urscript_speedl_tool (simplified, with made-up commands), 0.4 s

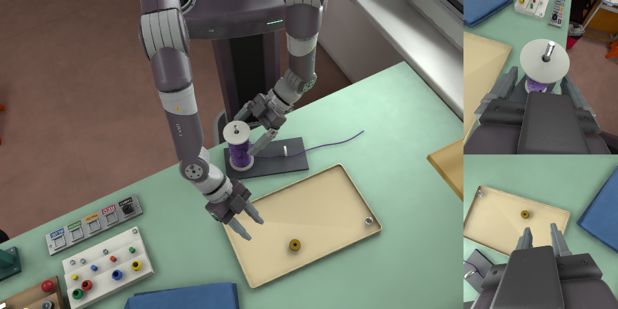R -56 957 341, 49 77 -40, -63 0 -78, 39. L -71 962 598, -70 58 -41, -51 0 86, 90. Base. Camera 1089, -9 87 49, 99 11 0

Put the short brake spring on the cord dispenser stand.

right: speedl(in_tool([0.000, 0.000, 0.000, 0.00, 0.00, 0.00]), a=5)
right: rq_move(148)
left: speedl(in_tool([-0.057, -0.046, -0.112, -0.02, -0.03, 0.01]), a=5)
left: rq_move(11)
set_base([0.000, 0.000, 0.000])
